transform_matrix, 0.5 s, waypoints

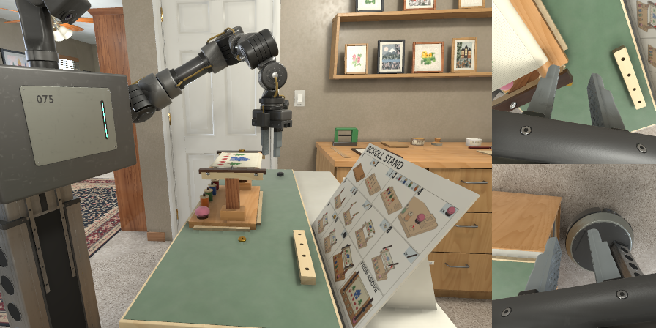R 398 -402 264, 0 0 -100, -81 -59 0, 31. L 532 289 242, 0 0 -100, 92 -39 0, 32. Base. Camera 768 -447 399, -38 89 -24, 92 39 -1
right matrix: 0.591 -0.806 0.004 0.398 -0.806 -0.591 -0.002 -0.402 0.004 -0.002 -1.000 0.264; gripper: 0.031
left matrix: 0.391 0.920 -0.002 0.532 0.920 -0.391 0.004 0.289 0.003 -0.004 -1.000 0.242; gripper: 0.032
base: 0.000 0.000 0.000

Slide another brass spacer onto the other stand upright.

right matrix: 0.591 -0.806 0.003 0.399 -0.806 -0.591 -0.003 -0.401 0.004 -0.001 -1.000 0.264
left matrix: 0.391 0.920 -0.002 0.531 0.920 -0.391 0.003 0.291 0.002 -0.003 -1.000 0.242
base: 0.000 0.000 -0.109
